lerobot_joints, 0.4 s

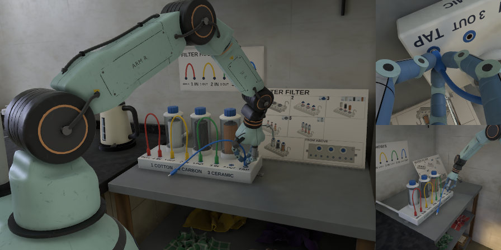R joints 1 55 76 29 39 -86, 647 64 76, 17 30 -94, 43 84 35, 8, tips 0 -11 146, 11 6 146, -10 5 146. Torso joints 318. Base. Camera -201 -546 495, 66 70 -27, 71 -70 -6
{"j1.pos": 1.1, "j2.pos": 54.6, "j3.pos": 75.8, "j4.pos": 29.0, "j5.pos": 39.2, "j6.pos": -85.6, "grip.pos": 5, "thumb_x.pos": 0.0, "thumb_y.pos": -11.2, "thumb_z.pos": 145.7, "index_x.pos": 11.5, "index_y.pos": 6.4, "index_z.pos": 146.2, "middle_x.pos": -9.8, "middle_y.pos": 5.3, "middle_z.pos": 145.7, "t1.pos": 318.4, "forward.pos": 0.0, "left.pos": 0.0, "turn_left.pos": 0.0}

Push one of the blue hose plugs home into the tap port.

{"j1.pos": 1.1, "j2.pos": 56.7, "j3.pos": 74.6, "j4.pos": 29.6, "j5.pos": 38.6, "j6.pos": -86.1, "grip.pos": 6, "thumb_x.pos": 0.0, "thumb_y.pos": 7.6, "thumb_z.pos": 134.7, "index_x.pos": -14.3, "index_y.pos": -8.9, "index_z.pos": 127.1, "middle_x.pos": 13.2, "middle_y.pos": -7.4, "middle_z.pos": 128.2, "t1.pos": 318.2, "forward.pos": 0.2, "left.pos": 0.1, "turn_left.pos": 0.0}
